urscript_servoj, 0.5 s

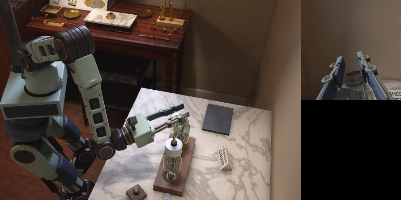R joints 54 53 -2 114 111 100 12, 529 -269 1070, 93 27 23, 28 -96 1, 30. Torso joints 377. Base. Camera 338 -1117 1869, 8 75 -66, 100 -10 1
servoj([0.9418, 0.9316, -0.0304, 1.9888, 1.9454, 1.7499, 0.2131])
rq_move(199)
set_torso([0.377])
set_base([0.000, 0.000, 0.0000])

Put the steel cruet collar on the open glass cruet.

servoj([0.9228, 0.8107, -0.0414, 2.0723, 1.9559, 1.6831, 0.2506])
rq_move(125)
set_base([0.000, 0.000, 0.0001])
